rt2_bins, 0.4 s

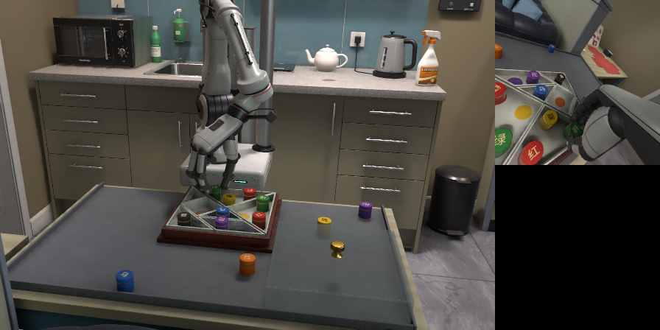R 472 81 848, 0 0 -100, 61 -79 0, 33, tips 22 38 176, 33 91 177, 9 94 178, -15 60 81, -31 58 73. Base. Camera 1637 336 1363, -93 -13 -36, -15 99 2

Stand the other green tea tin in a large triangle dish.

0 128 129 135 128 128 128 177 128 129 128 128 129 128 128 128 127 129 127 134 128 127 133 128 128 128
